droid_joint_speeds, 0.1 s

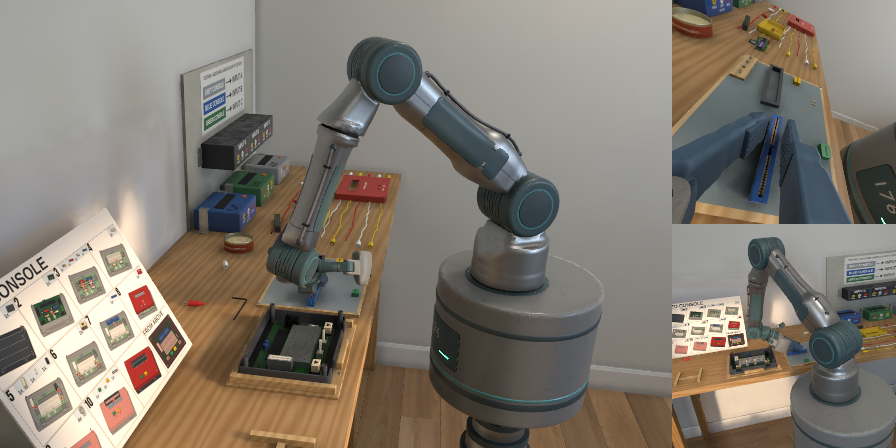R joints -8 44 116 -49 70 -24, 409 -125 37, -37 -77 -52, -92 37 11, 21. Torso joints 130. Base. Camera 680 1176 660, -21 -91 -35, -98 21 4

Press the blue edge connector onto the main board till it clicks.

[0.01, 0.08, -0.05, 0.01, -0.02, 0.04, 0.76, 0.000, 0.000, 0.000, 0.00]
